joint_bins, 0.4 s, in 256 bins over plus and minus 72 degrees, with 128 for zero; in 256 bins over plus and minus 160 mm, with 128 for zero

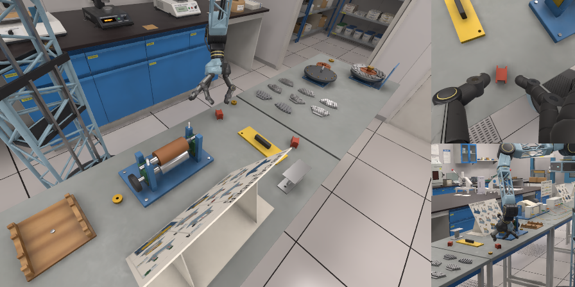R joints -12 91 36 89 83 -72 80, 598 247 82, 23 -55 -80, -90 -43 3, 46, tips 0 -36 176, 30 125 156, 0 33 178, -30 125 157. Torso joints 916. Camera 700 -562 626, -8 70 -71, 97 21 9

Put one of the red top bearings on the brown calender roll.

128 129 128 127 128 128 128 76 128 128 128 128 128 128 128 128 128 128 128 128 128
